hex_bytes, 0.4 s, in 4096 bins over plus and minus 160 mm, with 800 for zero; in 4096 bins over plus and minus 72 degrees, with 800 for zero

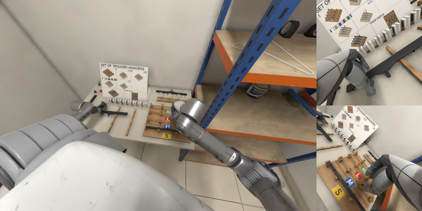R 103 541 354, 0 100 0, -20 0 98, 26, tips 15 30 134, 25 72 136, 7 72 135, -11 72 131. L -445 732 524, 7 100 -1, -14 0 -99, 24, tips 15 -23 122, 17 -79 124, 7 -47 80, -11 -43 71. Base. Head 33 51. Camera 1593, 0 78 63, 100 0 0

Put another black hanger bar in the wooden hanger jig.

800800800800800800BFB8008008008008008008008008008008008007F78078407FB7FE800C39800800800800800800800800800800800800800800800800800
